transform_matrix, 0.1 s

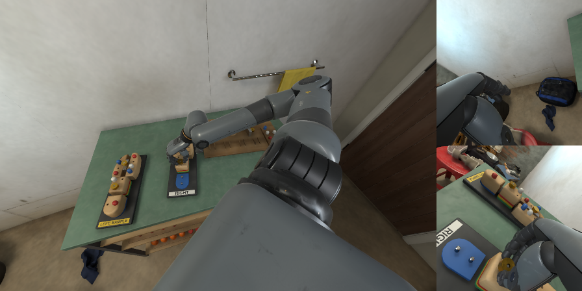R 452 -244 90, -1 -3 -100, 70 71 -3, 16, tips 18 31 124, 25 64 125, 6 63 124, -13 42 57. L 413 444 356, 0 0 -100, -100 0 0, 96, tips 17 13 122, 29 -106 123, 6 -107 125, -18 -107 121. Base. Head -52 50. Camera 96 -59 629, 39 -51 -77, -79 -61 0
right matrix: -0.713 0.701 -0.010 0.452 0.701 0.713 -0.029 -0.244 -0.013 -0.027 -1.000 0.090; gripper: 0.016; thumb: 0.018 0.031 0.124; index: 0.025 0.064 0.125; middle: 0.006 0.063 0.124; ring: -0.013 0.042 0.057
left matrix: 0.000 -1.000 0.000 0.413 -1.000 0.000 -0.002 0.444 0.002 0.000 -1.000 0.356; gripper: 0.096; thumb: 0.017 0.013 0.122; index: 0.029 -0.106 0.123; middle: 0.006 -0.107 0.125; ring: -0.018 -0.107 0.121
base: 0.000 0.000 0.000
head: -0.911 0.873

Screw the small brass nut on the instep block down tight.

right matrix: -0.317 0.948 -0.015 0.453 0.948 0.317 -0.015 -0.242 -0.010 -0.019 -1.000 0.090; gripper: 0.001; thumb: 0.019 0.045 0.120; index: 0.024 0.056 0.123; middle: 0.006 0.056 0.122
left matrix: 0.000 -1.000 0.000 0.414 -1.000 0.000 0.000 0.443 0.000 0.000 -1.000 0.356
